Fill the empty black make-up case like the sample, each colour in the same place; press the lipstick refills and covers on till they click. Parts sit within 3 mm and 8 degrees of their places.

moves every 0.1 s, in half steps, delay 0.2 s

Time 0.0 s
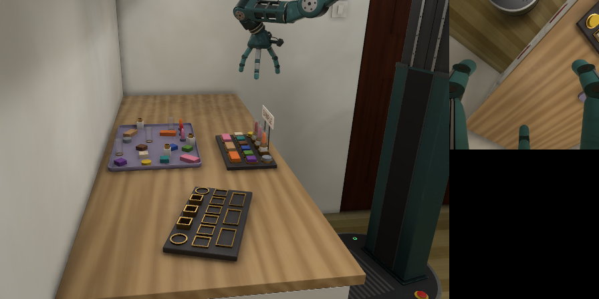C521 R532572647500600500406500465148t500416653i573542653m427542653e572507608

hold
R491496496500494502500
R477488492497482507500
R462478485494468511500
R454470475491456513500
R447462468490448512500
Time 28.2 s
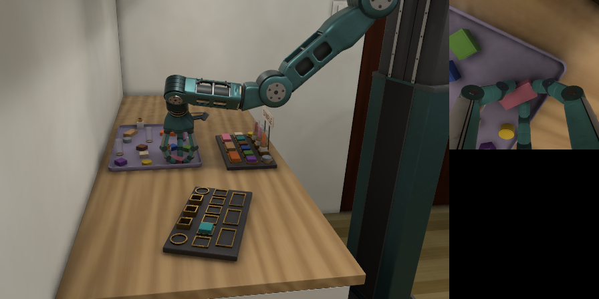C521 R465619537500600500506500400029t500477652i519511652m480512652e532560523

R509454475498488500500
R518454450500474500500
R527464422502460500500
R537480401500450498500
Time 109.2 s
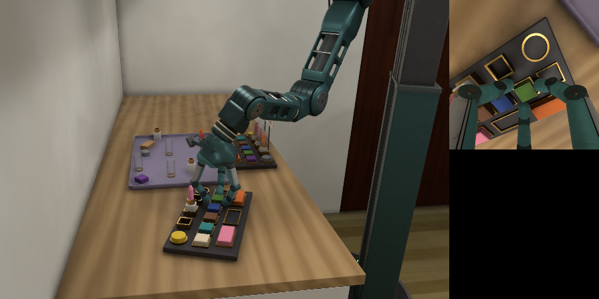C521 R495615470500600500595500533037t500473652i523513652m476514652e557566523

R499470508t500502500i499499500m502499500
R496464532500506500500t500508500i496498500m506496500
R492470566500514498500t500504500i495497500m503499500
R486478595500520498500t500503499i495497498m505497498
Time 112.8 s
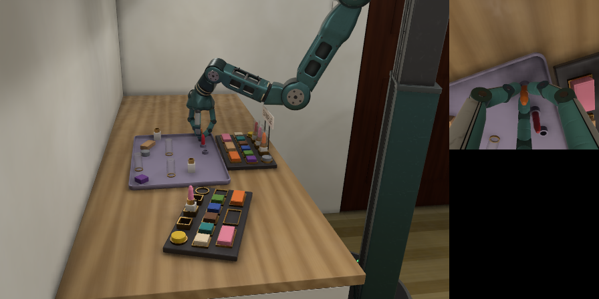C521 R478616586500600500576500435012t500486653i512507653m487507653e555574564

Rt500509495i487492492m513493492
Rt500514491i480488486m520489486
Rt500515491i479488485m520489486
R500498500i480488486
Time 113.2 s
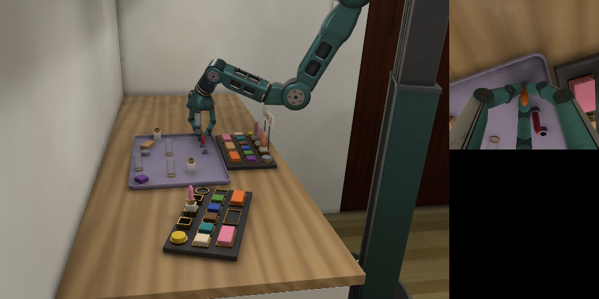C521 R479617586500600500576500435009t500488652i511506653m489506653e555574564

R500484500m519489487
R494468499
R469458500500494500500
R438458503500486500500
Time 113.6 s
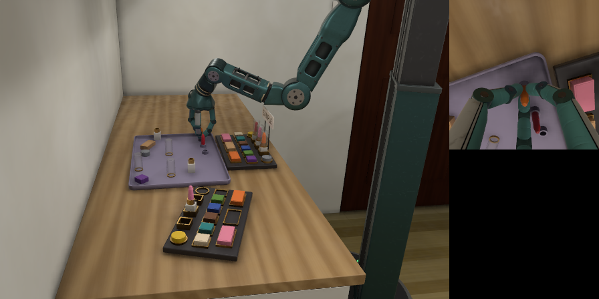C521 R479616586500600500576500435007t500489652i510506652m489506652e555574564

R409462505500480498500
R391468504500476500500
R385472505500474500500
R393478504500476502500
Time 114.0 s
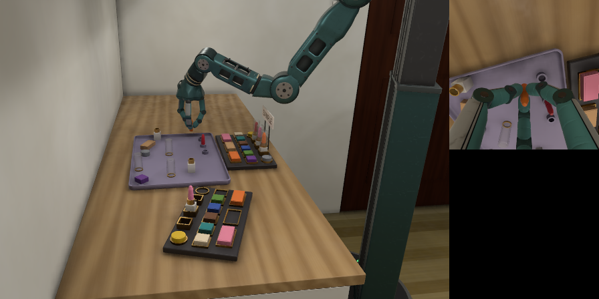C521 R467607587501600500582500442007t500489652i510506652m489506652e544567566

R410486503500482502500
R432496503500486502500
R459506500
R484514501500496502500
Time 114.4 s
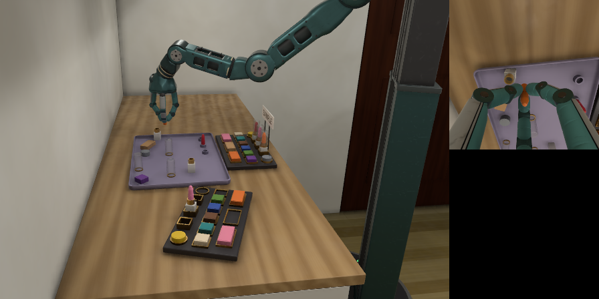C521 R445603588501600500590499457007t500489652i510506652m489506652e525551569

R496512499
hold
hold
R502508500
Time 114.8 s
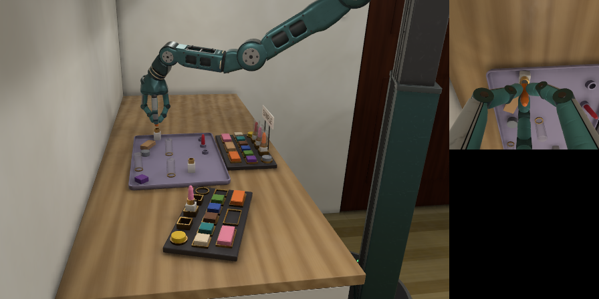C521 R439604588501600500592499461007t500489652i510506652m489506652e520544570

R502514502
R502516502
R500512500
R500508500
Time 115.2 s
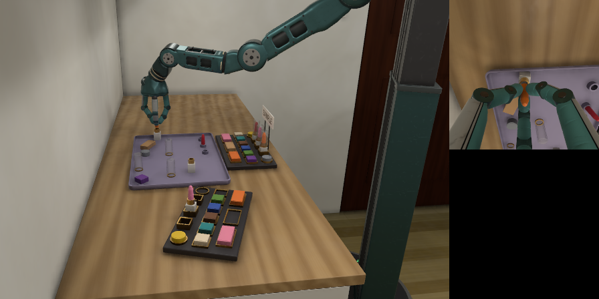C521 R439606588500600500592500461007t500489652i510506652m489506652e520545570

R500506500
hold
hold
hold
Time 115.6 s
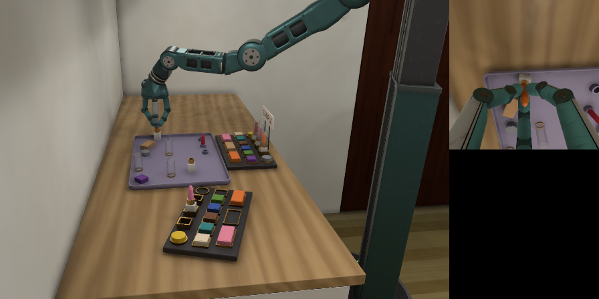C521 R439608588500600500592500461007t500489652i510506652m489506652e520545570

R500506500t500515492i478488485m521489486
R500514500t500516491i478487484m522488485
R500518500m522488485
R500516500m522488485
R502522498
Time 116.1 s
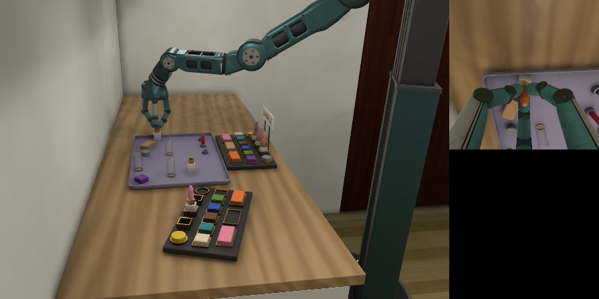C521 R439610588500600500592500461007t500489652i510506652m490506652e520544570

R502528498
hold
R502526500500500498500
R502526500
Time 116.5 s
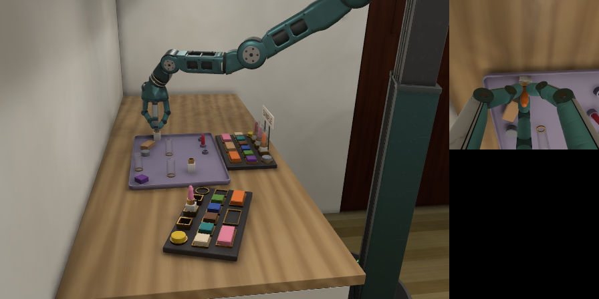C521 R439610588499600500592501461007t500489651i510506651m490506651e519543570

hold
R504522501
R504498501
R502470500
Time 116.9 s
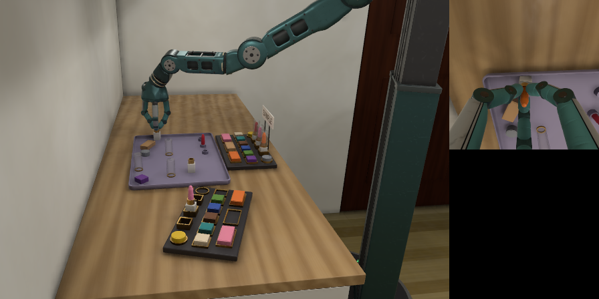C521 R439610588499600501592501461007t500489651i510506651m490506651e520543570

R500450500
R503446494
R513450472500502500500
R521452443500506500500
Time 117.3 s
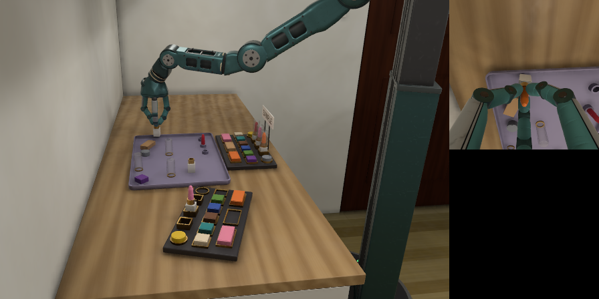C521 R439604588500600500592500461007t500489651i510506652m490506652e521546570

R531466410500508500500
R540480387500508498500
R546492376500508498500
R546496376500508498500
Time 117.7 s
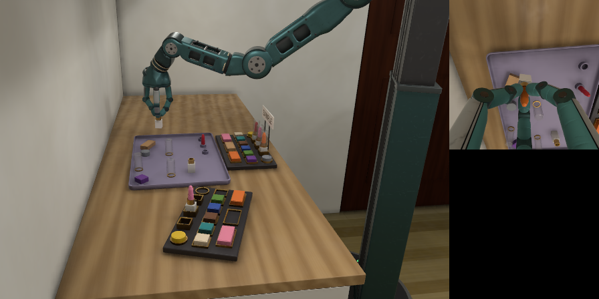C521 R443595577499600500591501458007t500489651i510506652m490506652e524551564

R546498374498506498500
R544498376498506500500
R546500376
R546500376500504498500
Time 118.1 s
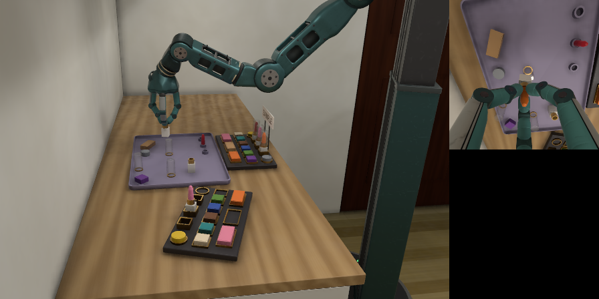C521 R453594550500600500588500453007t500489651i510506652m490506652e531557550

R546498374500504498500
R544498376500504500500
R544498376500504500500
R545498378
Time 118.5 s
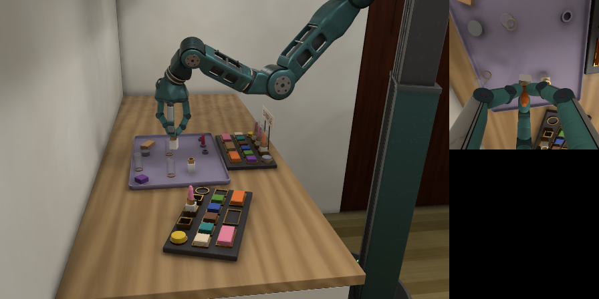C521 R463594524500600501586501450007t500489651i510506652m490506652e536559537

R545498378498504498500
R545500378
R543504380500504500500
R540510387500504500500
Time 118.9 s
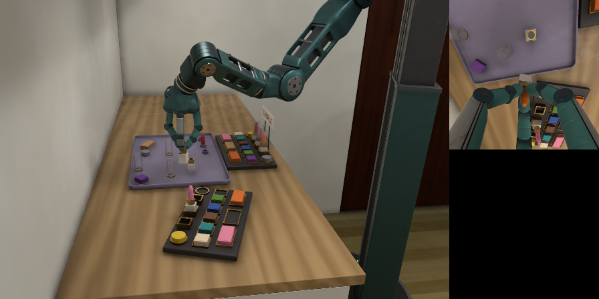C521 R472594497500600501585500447007t500489651i510506652m490506652e539556524

R533520411498504500500
R522528439
R512528470498502500500
R504522491
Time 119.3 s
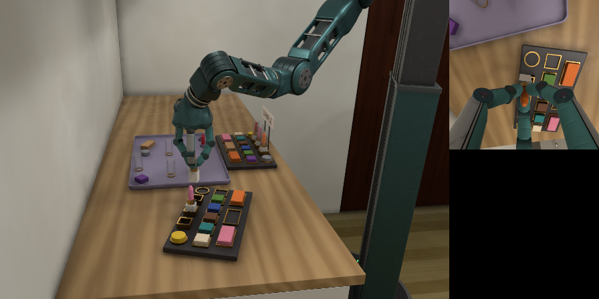C521 R481596474500600501583500445007t500489651i510506652m490506652e542548510

R500512498
hold
hold
hold
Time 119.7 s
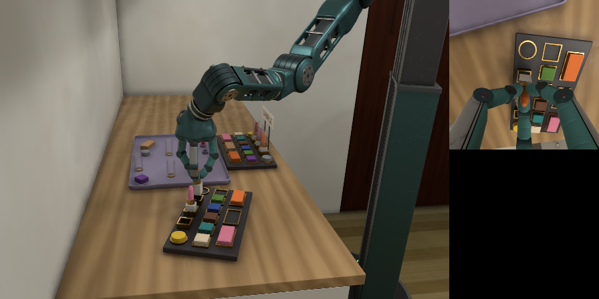C521 R482601470500600500583500444007t500489651i510506652m490506652e542546508

hold
R498518502500496500500
R498532502500492500500
R500530502
R500520502t500512493i483490489m517490489
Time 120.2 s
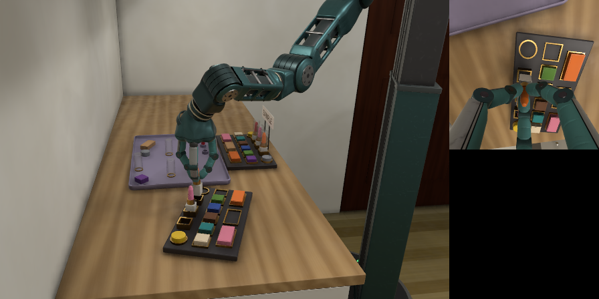C521 R482602470500600500584500445007t500489651i510506652m490506652e542546508

R500510500t500504498i494496497m506496497
R500504500t500499500i501500500m499500500
Rt500499500
Rt500499500i501501500m499501500
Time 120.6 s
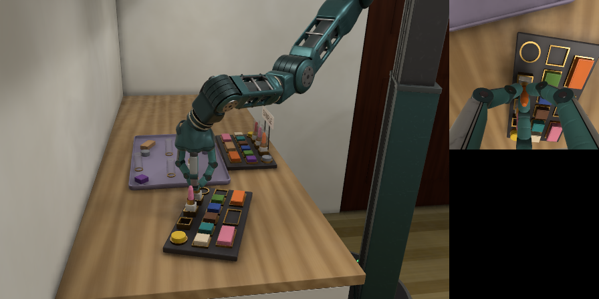C521 R482607470500600500585500447009t500488652i511506652m489506652e542547509

R500502500t500498500i501501500m498501500
Rt500496499i503502499m497502499
hold
Rt500497500i502501500m498501500
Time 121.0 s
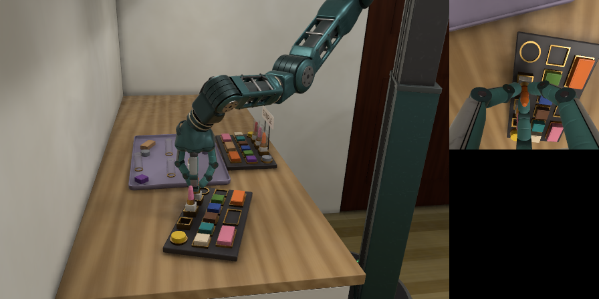C521 R482607470500600500585500447014t500485652i513508652m486508652e542547509

R500496500t500498501i502501501m498501501
R500482500
R500464500
R500442502
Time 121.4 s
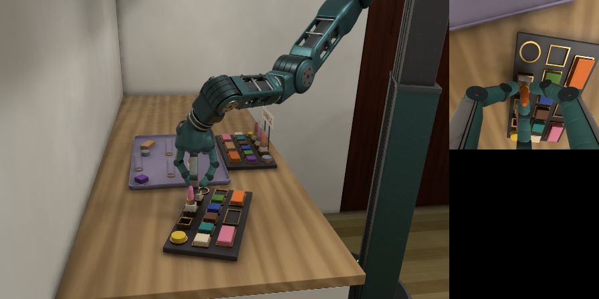C521 R482606470500600500585500447020t500481652i516509652m484509652e542547509

R501426506
R501418529
R499426557
R499458589
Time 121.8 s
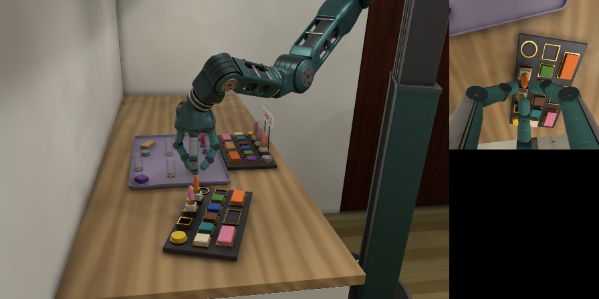C521 R482593471500600500585500447021t500481652i516509652m484509652e542547509

R497492611502502498500
R498514620502504498500
R498522620500506500500
R500524618500508500500
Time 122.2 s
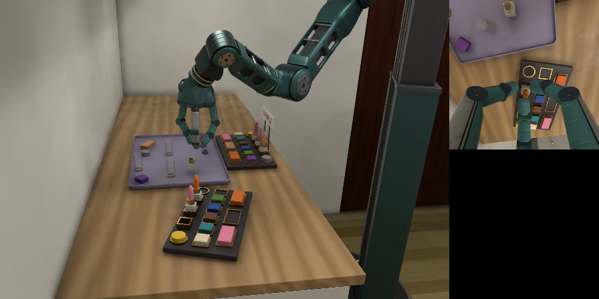C521 R482586491500600500584500446021t500481652i516509652m484509652e543555518

R500524618502508500500
R498524618502508500500
R498524618500510498500
R498524618500512498500
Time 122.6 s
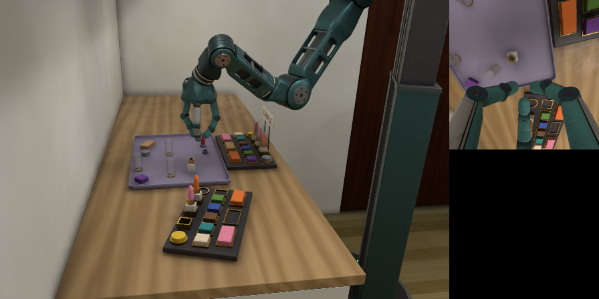C521 R482591516500600500581500442021t500481652i516509652m484509652e546564532

R498524618502512500500
R498524618502512500500
R498522616502512500500
R499522614500512500500
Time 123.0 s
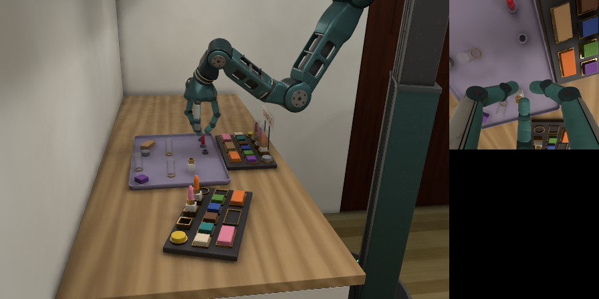C521 R481597544500600500575500434021t500481652i516509652m484509652e550571548

R500524608500512500500
R498526587502510500500
R498526563502508500500
R500524535
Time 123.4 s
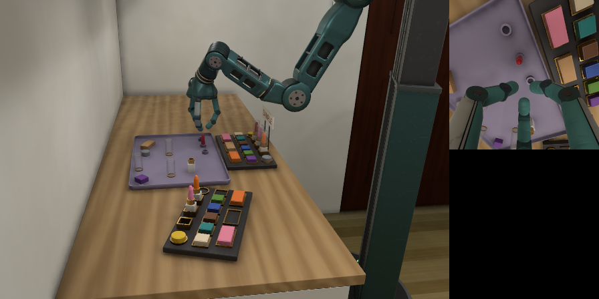C521 R481601565501600500570499429021t500481652i516509652m484509652e552572555

R502518513
R502510502
hold
hold
